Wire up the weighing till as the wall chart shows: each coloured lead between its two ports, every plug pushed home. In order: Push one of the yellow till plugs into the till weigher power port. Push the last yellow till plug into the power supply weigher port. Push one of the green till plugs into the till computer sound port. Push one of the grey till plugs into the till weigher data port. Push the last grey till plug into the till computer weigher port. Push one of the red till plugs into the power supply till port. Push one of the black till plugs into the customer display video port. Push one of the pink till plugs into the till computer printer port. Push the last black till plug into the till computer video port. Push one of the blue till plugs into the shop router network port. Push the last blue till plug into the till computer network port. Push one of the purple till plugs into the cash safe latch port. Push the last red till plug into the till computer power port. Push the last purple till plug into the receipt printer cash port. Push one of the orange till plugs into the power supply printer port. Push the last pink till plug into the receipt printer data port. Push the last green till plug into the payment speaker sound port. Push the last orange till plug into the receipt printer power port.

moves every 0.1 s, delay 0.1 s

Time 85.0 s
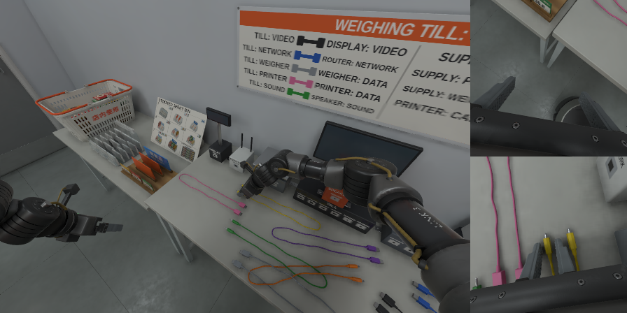C542 R508667372457587526552500585023e583583318 L396636318508591541598500482110e344558252 E500542

hold
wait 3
R500500499500499500492
R500499499500499500477
hold
hold
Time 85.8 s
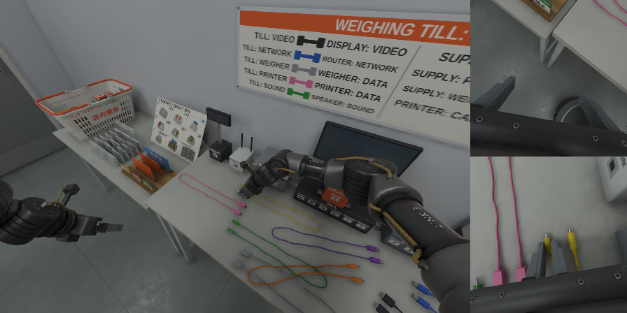C542 R508667371457587526552500586011e583583318 L396636318508591541598500482110e345558252 E500542

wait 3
R500497500
R500494500500501500500
R501489501500505500500
R501486501500510500500
R502483501500516500500
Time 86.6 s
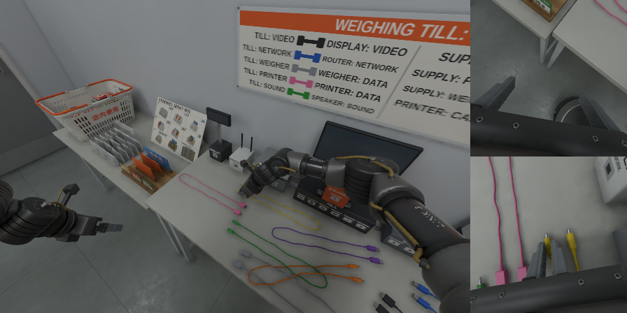C542 R508664371458587527554500584010e584582318 L396636318508591541598500482110e345558252 E500542

R503482500500519500500
R506482498500521500500
R508483495500521500500
R512487492500521500500
R515490489500521500500
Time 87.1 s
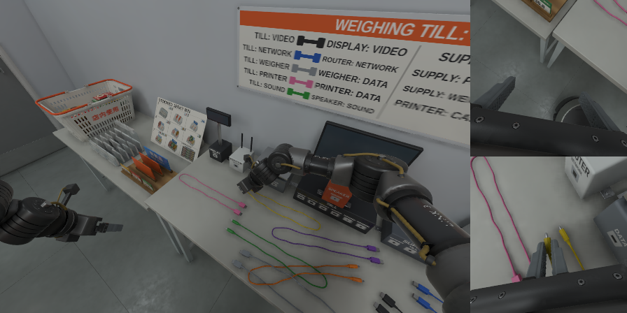C542 R510657371467587537575500566010e587580318 L396636318508591541598500482110e345558252 E500542

R517495488500521500500
R517497487500521500500
R517499487499521500500
R517500486499522499500
R517501487500522499500
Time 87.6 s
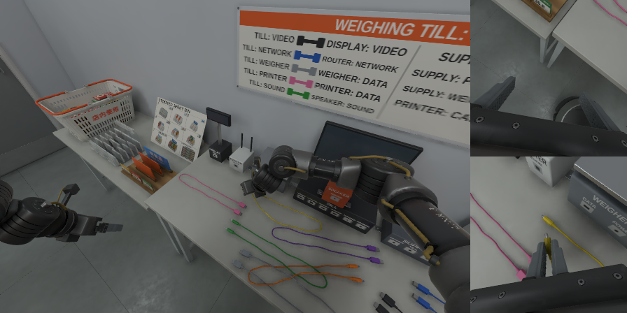C542 R518653365483586547595501532010e590581317 L396636318508591541598500482110e344558252 E500542

R518502488500521499500
R520503490500521500500e491494504
R521505493499521500500e489485507
R521507499499521499500e486481509
R519508504499521499500e482482509
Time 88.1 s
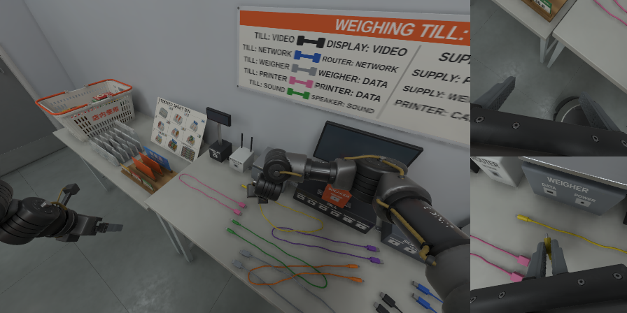C542 R528654360501586550600501497010e586580318 L396636318508591541598500482110e344558252 E500542

R517509509500522500500e479483508
R515509512500522500500e477485507
R512508511500521500500e474484507
R509506509500520500500e472485506
R507504506500518500500e474489504
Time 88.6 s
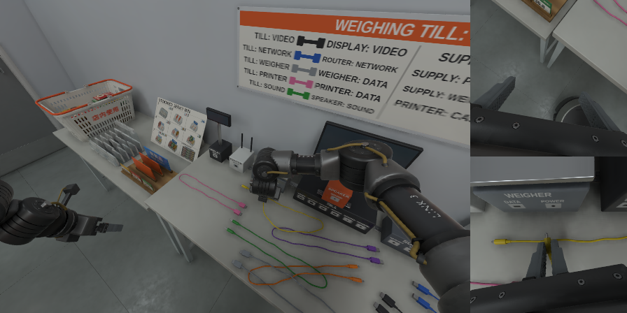C542 R536659364519587546592500461010e576572322 L396636318508591541598500482110e345558252 E500542

R505502504500514500500e479492502
R503501501500508500500e487496501
hold
hold
R500499500500500500500
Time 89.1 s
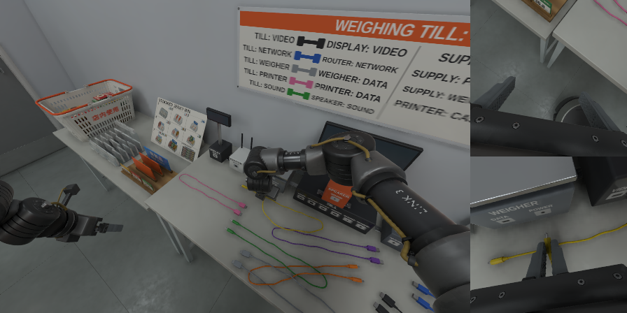C542 R538660365528587541582500443010e568569323 L396637318508591541598500482110e345558252 E500542

hold
R502500503
R506500508
R510500512
R511500514
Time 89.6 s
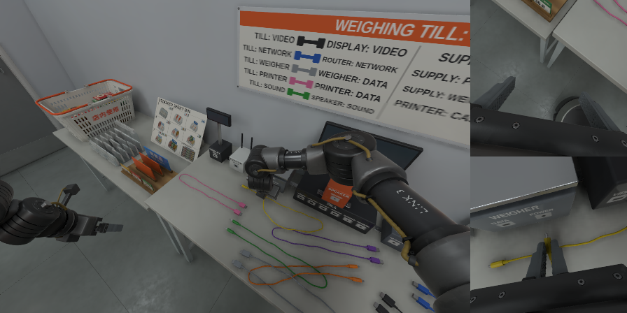C542 R540660367528587541582500443010e569568323 L396637318508591541598500482110e345558252 E500542

R510500514
R507499511
R505499508
R504500505
R504500504
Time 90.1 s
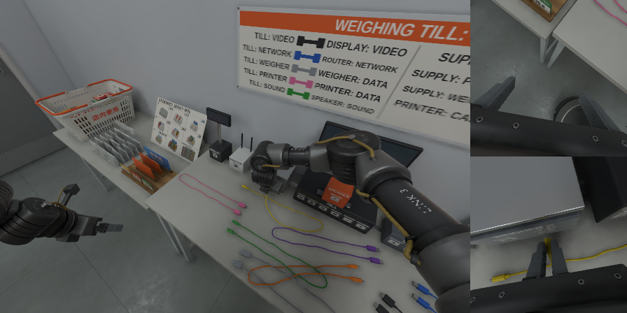C542 R543660373528587541582500443010e571568323 L396637318508591541598500482110e345558252 E500542

R503500505
R503500506
R504500507
hold
R503500506
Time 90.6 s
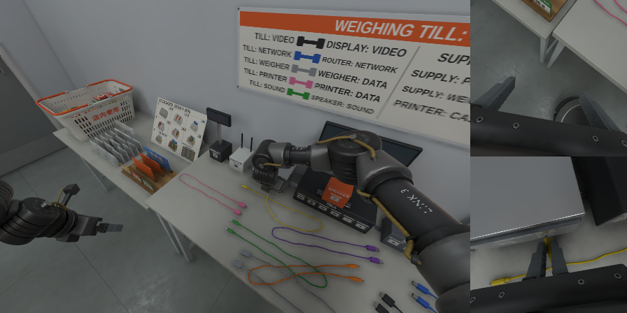C542 R544660374528587540582500443010e571568324 L396636318508591542598500482110e345558252 E500542

hold
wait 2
R504500508
R506500510
R507500511
R506500510
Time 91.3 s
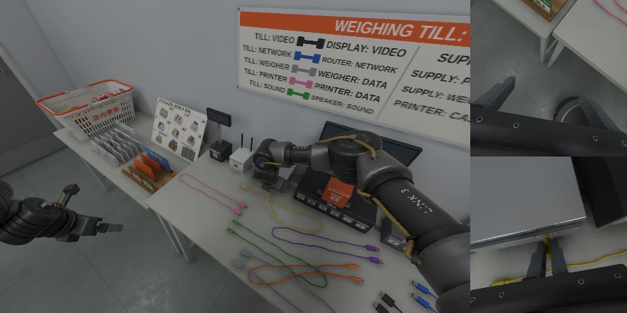C542 R545660376528587540582500443010e572568324 L396636318508591542598500482110e345558252 E500542

R505499509
hold
R503499506
R501499503
R499499501
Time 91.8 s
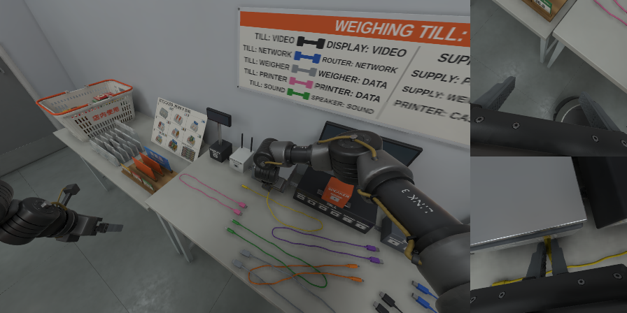C542 R545660376528588539582500443010e572568324 L397636318508591542598500482110e345558252 E500542

R498499499
hold
hold
hold
R498499499500500500512
hold
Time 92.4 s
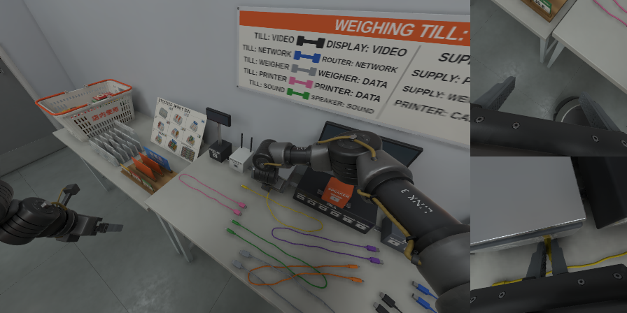C542 R545660375528587541582500443010e571568323 L396636318508591541598500482110e344558252 E500542

hold
R500500499
R500500499
R500498498
R498496496
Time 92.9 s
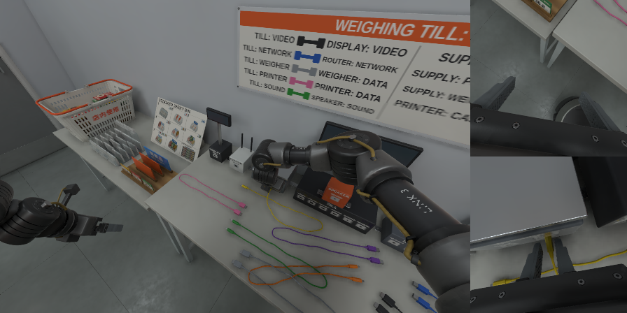C542 R544660375528587541582500443022e571568323 L396637318508591541598500482110e345558252 E500542

R496493494
R493491491500497500500
R492489490500492500500
R491488489500487500500
R491488489500483500500
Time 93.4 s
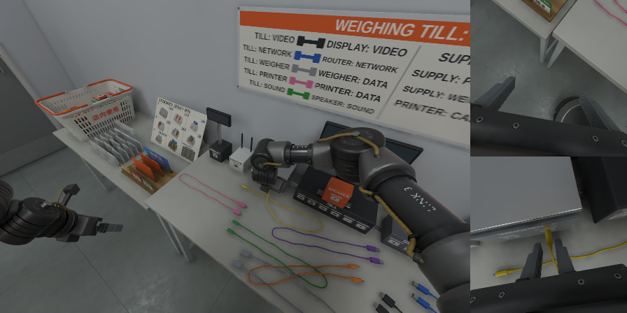C542 R542656371526587542585500447022e573565323 L396637318508591541598500482110e345558252 E500542

R490489490500480500500e516486500
R488489490500479500500e516485500
R486489491500479500500
R485488492500479500500
R484490495500479500500
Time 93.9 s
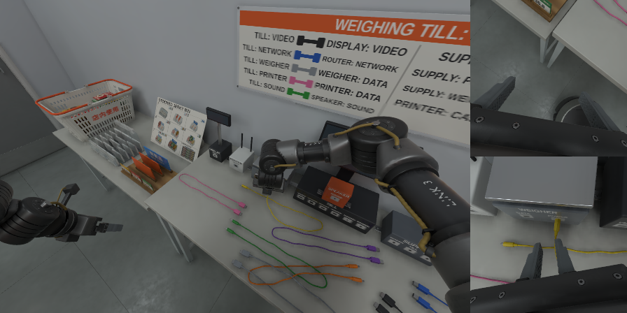C542 R536650366512586549597500477022e580559323 L396636318508591541598500482110e345558252 E500542

R481492499499479500500
R480495502499479500500
R480497505500479501500
R481499508500480501500
R482501509500480501500
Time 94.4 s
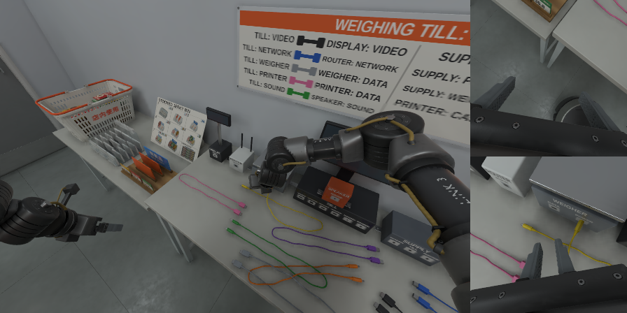C542 R528647366496587550600499509022e585556323 L396636318508591541598500482110e344558252 E500542

R483502510500479500500
R484504511500479500500
R486506511500479501500e501500500
R489509511500479501500e500502500
R494511511501479501500e503505499
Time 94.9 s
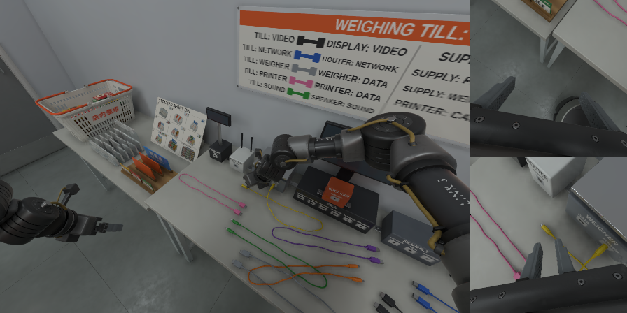C542 R519648371479587545590500543022e585556323 L396636318508591541598500482110e344558252 E500542

R498513510501479500500e502510499
R502514508500479500500e502510499
R503514505500479500500e503508498
R503510504500481500500
R503507503500484500500
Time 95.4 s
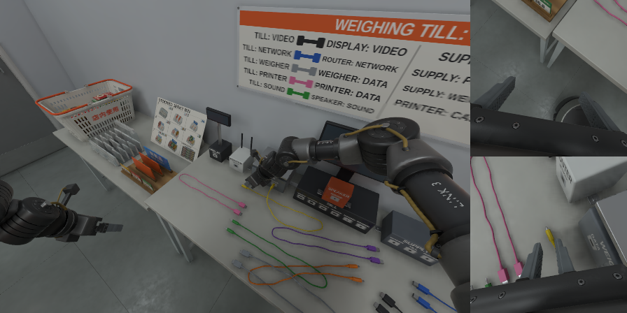C542 R517655376463587533567500574022e586560322 L396636318508591541598500482110e344558252 E500542

R502505502500489500500
hold
hold
hold
R496502502
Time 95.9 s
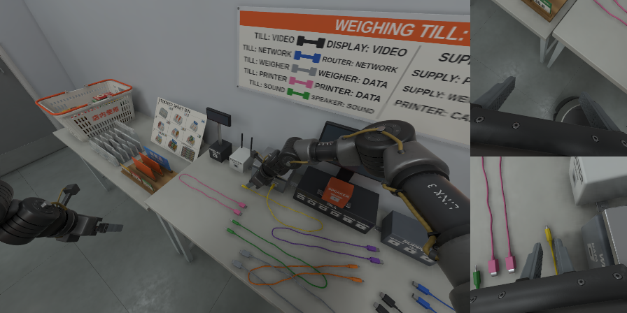C542 R518657376458587527554500584022e585561322 L396637318508591541598500482110e345558252 E500542

R492506504500499500500
R488511506
R488515507500499500500
R491517506500499501500
R496516503
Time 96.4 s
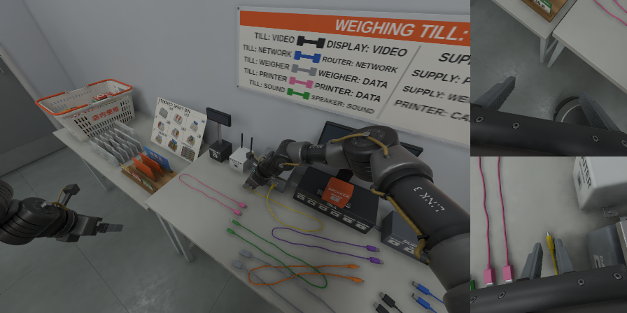C542 R514662379458587526553500585022e580565323 L396637318508591541598500482110e345558252 E500542

R499512501
R500509500
hold
hold
hold
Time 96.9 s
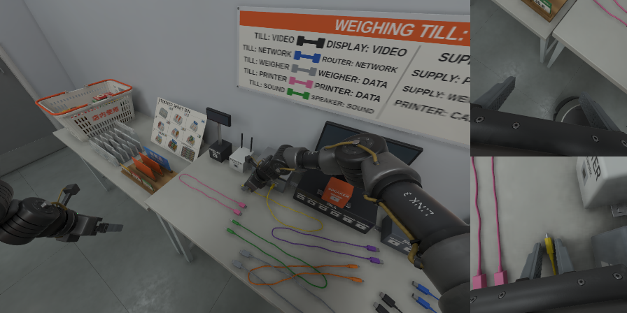C542 R513667380457586526552500585022e577570322 L396636318508591541598500482110e345558252 E500542

R501500500500500500478
hold
hold
hold
hold
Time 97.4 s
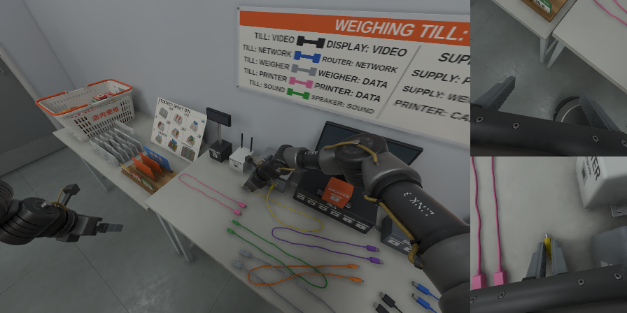C542 R513667380457586526552500585010e577570322 L396636318508591541598500482110e345558252 E500542

hold
R500492499
R500484499
R497472496
R493466490
R485463479
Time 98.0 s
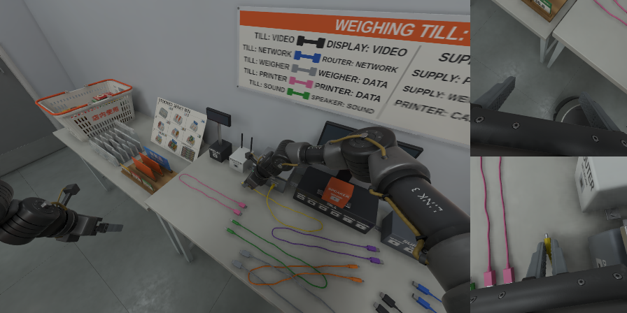C542 R513661379457586526552500585010e579566323 L396637318508591541598500482110e345558252 E500542

R480466469
R475471461
R477475457e499476501 Le500500500
R487479453499504500500e503479500
R500482453499508500500
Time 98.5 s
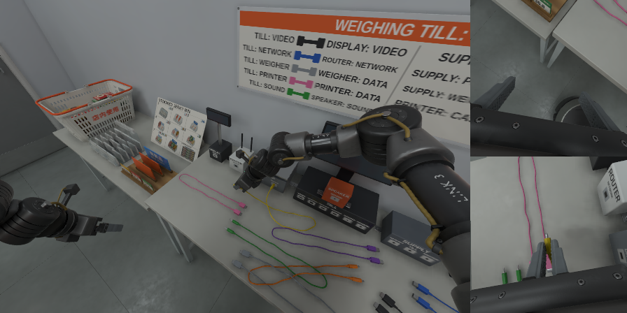C542 R503644362457586527553500585010e582553323 L396637318508591541598500482110e345558252 E500542

R515487458499513500500
R524490466500516500500
R532494472500518500500
R535496477500518499500
R539498480499519499500
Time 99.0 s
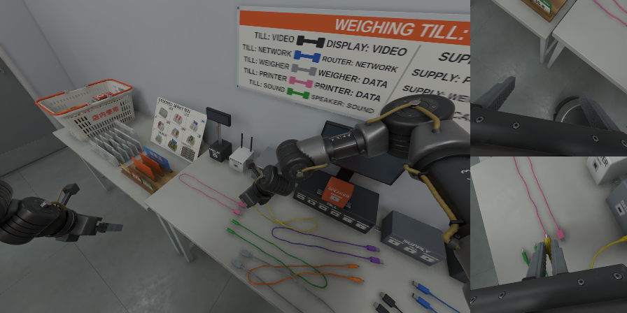C542 R512638344465586536572500570010e590547322 L396636318508591541598500482110e344558252 E500542

R541499482499519499500e515492495
R544500484500519500500e517492494
R547500485500519500500e517492494
R549501486500519499500e519494492
R551501486499519499500e518494493
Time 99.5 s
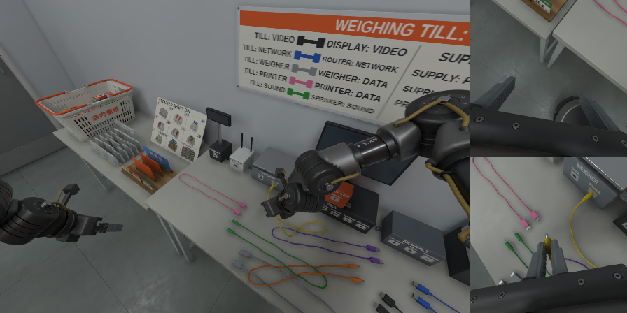C542 R533638335478586545590500543010e599543319 L396636318508591541598500482110e344558252 E500542

R553502487499519499500e526502489
R555503487500519500500e532507486
R558503487500519500500e536507483
R560504487500518500500e542511477
R561505486500518499500e545513471 Le500500501
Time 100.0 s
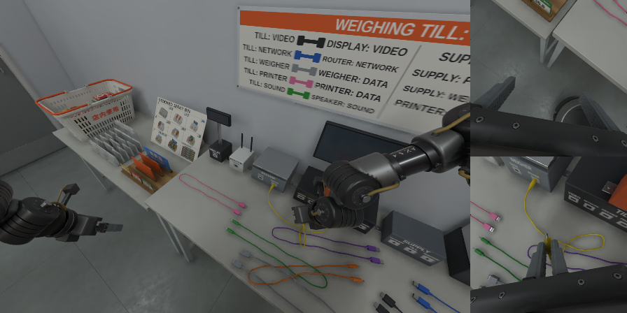C542 R560639328493587550599501513010e613544312 L396636318508591541598500482110e345558252 E500542

R561506485500517499500e546511466
R560506484500516499500e548512459
R559508482500515500500e552519447
R558507480500514500500e550516441
R558508476500513500500
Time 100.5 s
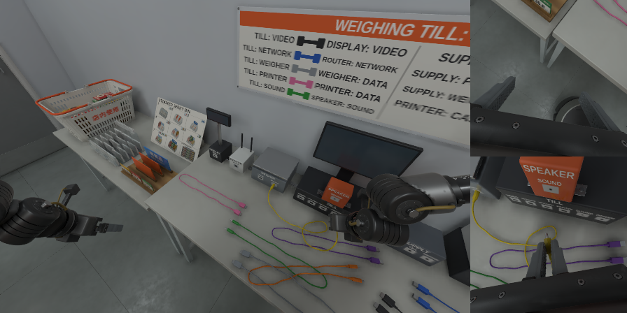C542 R589642321507587549599500485010e638551293 L396637318508591541598500482110e345558252 E500542

R553509471500513500500
R550511465500513500500
R547512462500513499500
R546514460500514499500
R543515462500515500500
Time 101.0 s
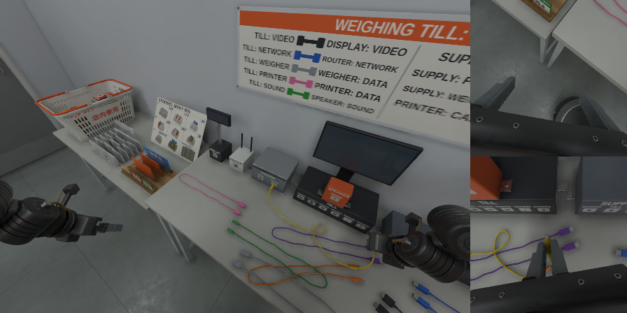C542 R612646307517587547594500466010e657557260 L396636318508591541598500482110e344558252 E500542

R541517465500515500500
R535517480501513500500
R530517497501511500500
R521515514
R514512522
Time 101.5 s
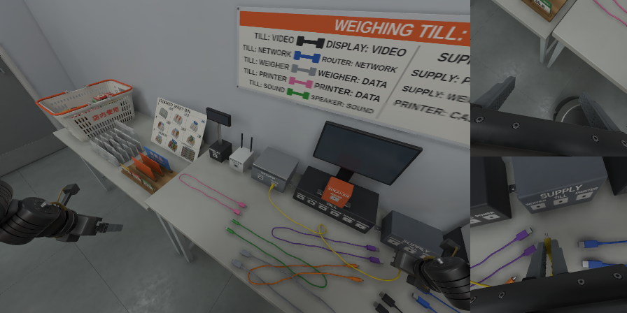C542 R631655294528586542583500445010e661557238 L396636318508591542598500482110e344558252 E500542

R506509520
R501507513
R495505503
R492503497
R493501496
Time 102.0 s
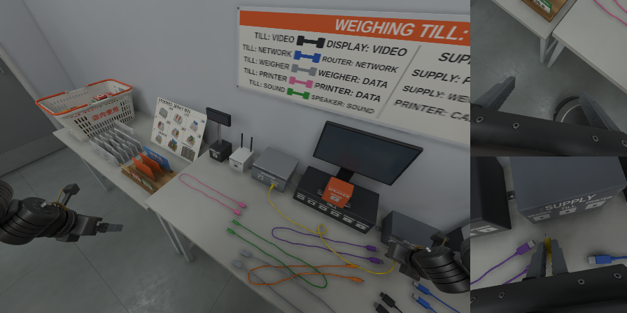C542 R634659301528586542582500443010e660559244 L396636318508591541598500482110e344558252 E500542

R496500498
hold
hold
hold
R504500505
R509500510
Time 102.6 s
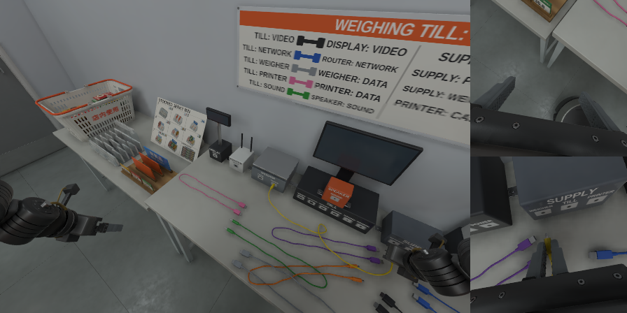C542 R632660300528586542583500444010e660559245 L396636318508591541598500482110e344558252 E500542

R511500514
R511500515
R508500513
R506500509
R504500506
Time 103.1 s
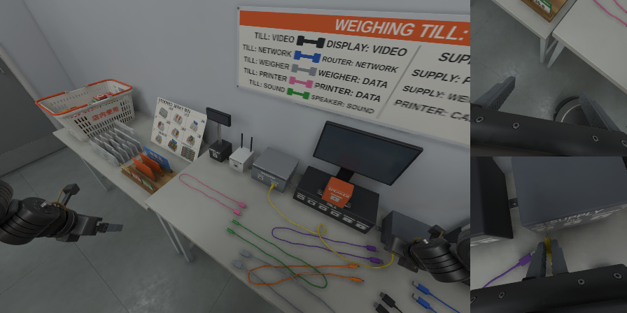C542 R637660306528586542582500443010e660559246 L396636318508591541598500482110e344558252 E500542

R504499505
R503499505
R503500505
R504500506
R504500507
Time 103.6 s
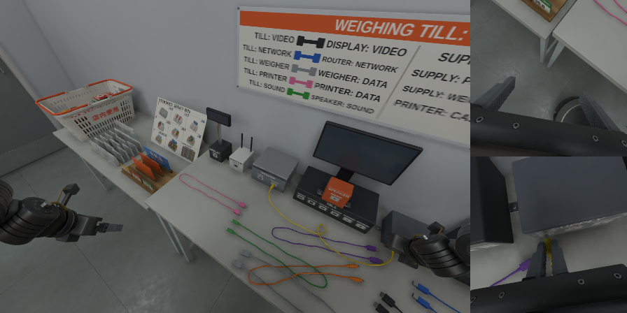C542 R638660309528587541583500444010e660559247 L396636318508591542598500482110e345558252 E500542

R504500506
hold
R504500505501501499500
hold
hold
hold
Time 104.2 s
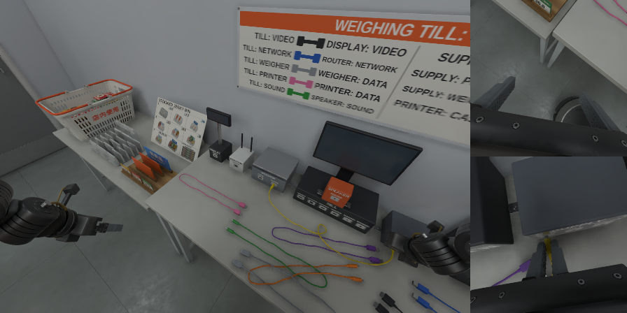C542 R639660309528587540583500444010e660559248 L396636318508591542598500482110e345558252 E500542

R505500507
R506500510
R508500511
R508500513
hold
R506500509
